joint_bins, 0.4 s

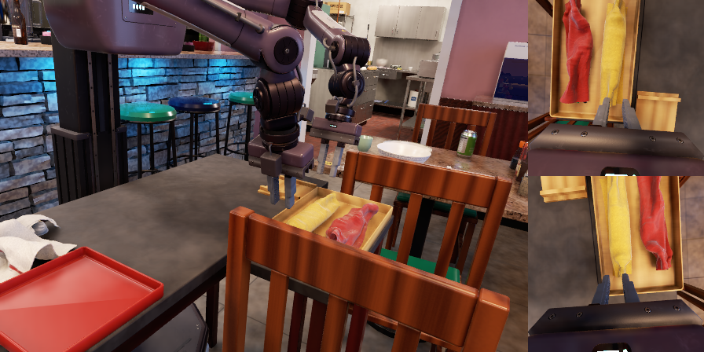R joints 83 23 -105 78 -59 6 -125, 529 -47 97, 0 25 -97, 100 0 0, 22. L joints 83 42 -105 83 -59 8 -138, 528 182 98, 0 -26 -97, -100 -1 0, 22. Torso joints 810. Base. Camera 832 -661 379, -46 82 -33, 85 51 8

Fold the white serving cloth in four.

135 141 128 158 126 122 143 50 134 142 128 157 125 121 141 51 129 128 128 128
